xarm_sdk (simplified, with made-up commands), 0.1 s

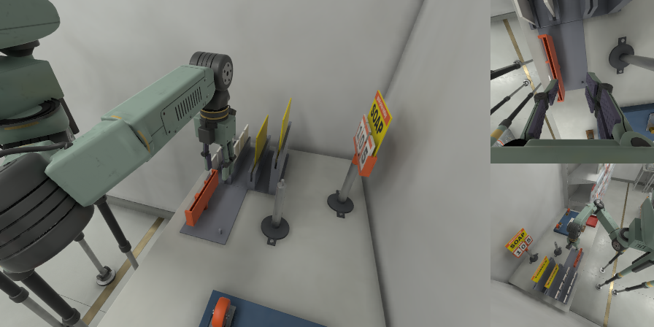R 577 147 178, 0 0 -100, 98 -20 0, 48. Base. Camera 760 -304 562, -19 77 -61, 97 25 2
arm.set_servo_cartesian([577.0, 146.5, 178.5, 179.9, -0.1, 78.2])
arm.set_gripper_position(337)
base.move(0.0, 0.0, 0.0)

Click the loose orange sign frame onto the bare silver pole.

arm.set_servo_cartesian([540.7, 148.9, 144.5, 179.9, -0.1, 85.2])
base.move(-0.1, 0.0, 0.0)
